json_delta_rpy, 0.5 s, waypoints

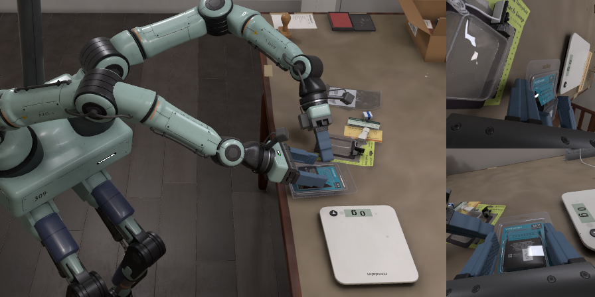R 515 309 47, 56 75 -35, 80 -60 0, 71. L 490 393 23, 63 -33 -70, 49 -53 69, 0. Camera 1145 -688 1034, -53 57 -63, 72 69 2

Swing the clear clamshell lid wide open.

{"right": {"position": {"x": 3.6, "y": -1.6, "z": -2.6}, "rotation": {"roll": 0.6, "pitch": -0.3, "yaw": 0.6}}, "left": {"position": {"x": -5.3, "y": 1.6, "z": -1.4}, "rotation": {"roll": -8.1, "pitch": 5.1, "yaw": 1.4}, "grip": 0.02}}
